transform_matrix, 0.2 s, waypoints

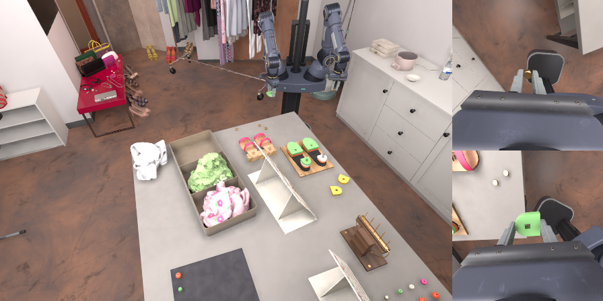R 440 -178 206, 0 0 -100, -86 -50 0, 51. L 351 246 206, 0 0 -100, -2 -100 0, 18. Base. Camera 2013 -145 1241, -68 -17 -71, -18 98 -7
right matrix: 0.504 -0.864 -0.004 0.440 -0.864 -0.504 0.003 -0.178 -0.004 0.002 -1.000 0.206; gripper: 0.051
left matrix: 1.000 -0.020 -0.001 0.351 -0.020 -1.000 0.002 0.246 -0.001 -0.002 -1.000 0.206; gripper: 0.018
base: 0.000 0.000 0.000

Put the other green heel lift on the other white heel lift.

right matrix: 0.504 -0.864 -0.004 0.441 -0.864 -0.504 0.001 -0.175 -0.003 0.004 -1.000 0.206; gripper: 0.041
left matrix: 1.000 -0.020 -0.002 0.352 -0.020 -1.000 -0.001 0.248 -0.002 0.001 -1.000 0.205; gripper: 0.000
base: 0.013 0.058 -0.040
